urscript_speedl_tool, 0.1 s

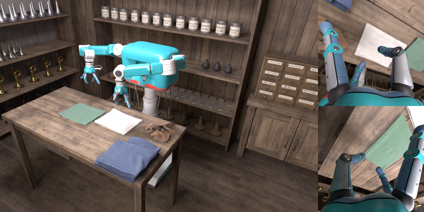R -515 767 1672, -6 99 -11, -51 -13 -85, 39, tips 0 -26 123, 96 0 108, 0 26 123, -92 0 112. L -218 749 1326, 0 100 0, -77 0 -64, 45, tips 0 29 123, 92 0 112, 0 -29 123, -96 0 108. Base. Camera 1774, 2 50 86, 100 -3 0

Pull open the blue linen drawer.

speedl(in_tool([-0.108, -0.046, 0.021, -0.16, -0.01, -0.03]), a=5) # right
rq_move(175) # right
set_thumb([0.000, 0.000, 0.000]) # right
set_index([0.000, 0.000, 0.000]) # right
set_middle([0.000, 0.000, 0.000]) # right
set_ring([0.000, 0.000, 0.000]) # right
speedl(in_tool([-0.013, 0.011, 0.013, 0.00, 0.00, 0.23]), a=5) # left
rq_move(164) # left
set_thumb([0.000, 0.000, 0.000]) # left
set_index([0.000, 0.000, 0.000]) # left
set_middle([0.000, 0.000, 0.000]) # left
set_ring([0.000, 0.000, 0.000]) # left
set_base([0.000, 0.000, 0.00])
